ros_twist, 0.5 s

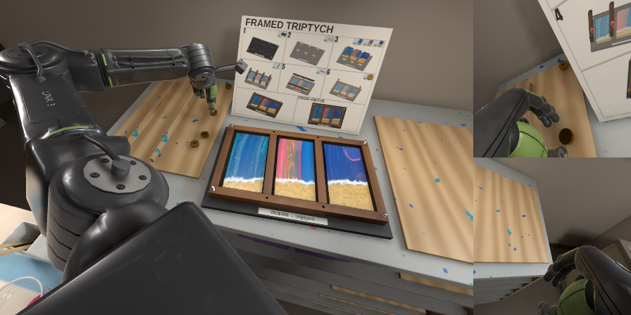R 442 -265 211, -1 0 -100, 100 1 -1, 28, tips 15 25 124, 24 68 126, 6 69 125, -10 40 66, -21 39 60. L 402 570 53, 0 0 -100, -56 -83 0, 35, tips 15 -22 125, 23 -72 126, 7 -72 125, -10 -40 66, -22 -39 60. Base. Head 49 50. Camera 71 59 497, 42 49 -77, 76 -65 0

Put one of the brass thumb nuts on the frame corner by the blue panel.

right_twist: {linear: {x: 0.000, y: 0.000, z: 0.000}, angular: {x: 0.00, y: 0.00, z: 0.00}}
right_gripper: {position: 0.029}
right_thumb: {thumb_x: 0.000, thumb_y: 0.000, thumb_z: 0.000}
right_index: {index_x: 0.000, index_y: 0.000, index_z: 0.000}
right_middle: {middle_x: 0.000, middle_y: 0.000, middle_z: 0.000}
right_ring: {ring_x: 0.000, ring_y: 0.000, ring_z: 0.000}
right_little: {little_x: 0.000, little_y: 0.000, little_z: 0.000}
left_twist: {linear: {x: 0.004, y: -0.002, z: -0.025}, angular: {x: 0.01, y: -0.01, z: 0.04}}
left_gripper: {position: 0.036}
left_thumb: {thumb_x: 0.000, thumb_y: 0.000, thumb_z: 0.000}
left_index: {index_x: 0.000, index_y: 0.000, index_z: 0.000}
left_middle: {middle_x: 0.000, middle_y: 0.000, middle_z: 0.000}
left_ring: {ring_x: 0.000, ring_y: 0.000, ring_z: 0.000}
left_little: {little_x: 0.000, little_y: 0.000, little_z: 0.000}
cmd_vel: {linear: {x: 0.000, y: 0.000}, angular: {z: 0.000}}
head: {pan: 0.00, tilt: 0.00}
